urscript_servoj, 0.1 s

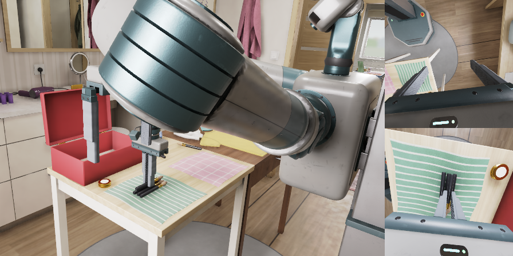R joints 102 -9 -119 81 -72 62 -8, 549 162 30, -1 1 -100, 100 0 -1, 12. L joints 16 109 7 129 119 -96 38, 338 467 303, 1 0 -100, 1 100 1, 128. Torso joints 646. Base. Camera -111 859 534, 55 -78 -30, -80 -59 7
servoj([1.7723, -0.1548, -2.0699, 1.4157, -1.2480, 1.0800, -0.1342]) # right
rq_move(232) # right
servoj([0.2722, 1.9060, 0.1307, 2.2473, 2.0721, -1.6784, 0.6669]) # left
rq_move(0) # left
set_torso([0.646])
set_base([0.000, 0.000, 0.0000])

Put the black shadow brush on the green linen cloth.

servoj([1.7718, -0.1554, -2.0704, 1.4159, -1.2491, 1.0790, -0.1341]) # right
rq_move(255) # right
servoj([0.2734, 1.9052, 0.1299, 2.2471, 2.0718, -1.6790, 0.6666]) # left
set_base([0.000, 0.000, 0.0001])
